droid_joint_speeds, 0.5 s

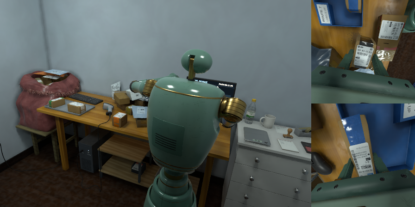R joints 61 -6 -61 73 89 -129 6, 479 64 79, 1 1 -100, 98 22 1, 52. L joints 69 60 -54 129 133 -136 25, 393 267 210, 1 2 -100, -100 -2 -1, 52. Torso joints 290. Base. Camera -898 -396 786, 79 49 -37, 55 -84 6

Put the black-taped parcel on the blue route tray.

[-0.07, 0.01, -0.02, -0.06, -0.15, 0.15, -0.14, 0.66, 0.00, 0.00, 0.00, 0.00, 0.00, 0.00, 0.00, 0.67, 0.000, 0.000, 0.000, 0.000]
